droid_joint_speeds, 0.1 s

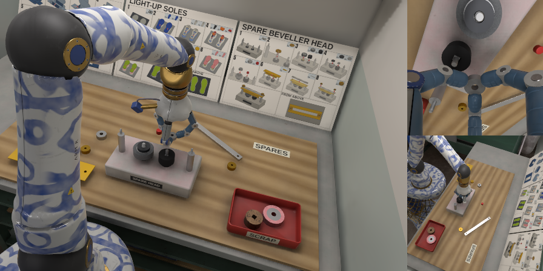R joints -18 14 -32 109 9 59 -18, 459 -70 124, 2 0 -100, 100 0 2, 20, tips 0 -18 132, 15 8 132, -16 9 132. Torso joints 487. Base. Camera -146 -237 721, 73 10 -67, 25 -96 13

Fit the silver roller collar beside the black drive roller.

[-0.06, -0.24, -0.01, 0.21, -0.14, -0.01, 0.10, 0.96, 0.000, 0.000, 0.000, 0.000, 0.000, 0.000, 0.000, 0.000, 0.000, 0.000, 0.000, 0.000, 0.00]
